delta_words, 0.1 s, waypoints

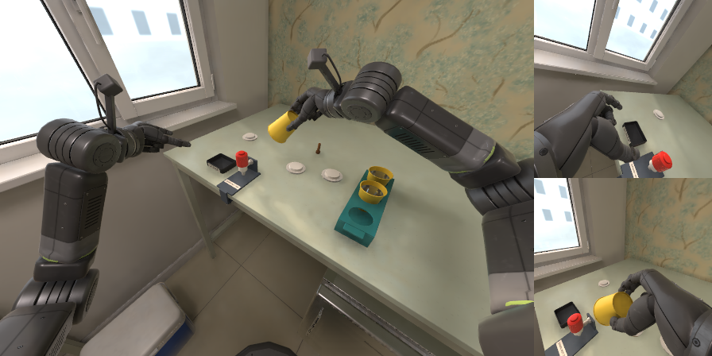R 71 185 485, -57 74 35, 21 -28 94, 45, tips 15 14 125, 23 74 125, 6 74 125, -10 41 61, -21 40 56. L -249 226 450, 58 50 64, 74 -1 -67, 57, tips 15 2 124, 15 -96 125, 6 -44 74, -10 -40 66, -22 -39 60. Base. Head -8 38. Camera 1432, 0 63 77, 100 0 0

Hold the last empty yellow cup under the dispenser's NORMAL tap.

R right 1 near 1 tipaway 0 close 14t500503500i500499500m500498500r500499501l501500500 L right 2 up 1 near 1 tipaway 0t500501500i500500500m500500500r500499500l501500500 B483483498 E500500
